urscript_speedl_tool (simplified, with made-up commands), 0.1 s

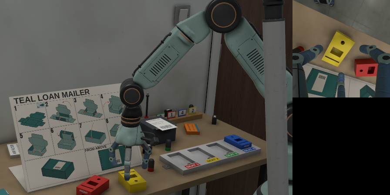R -22 639 1277, 1 100 0, -89 1 -46, 93, tips 0 -55 147, 48 28 146, -47 27 146. Base. Camera 702, 2 30 95, 100 -5 0

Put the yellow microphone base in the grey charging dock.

speedl(in_tool([-0.003, -0.005, 0.041, 0.00, 0.00, 0.00]), a=5)
rq_move(87)
set_thumb([0.000, 0.000, 0.000])
set_index([0.000, 0.000, 0.000])
set_middle([0.000, 0.000, 0.000])
set_base([0.000, 0.000, 0.00])
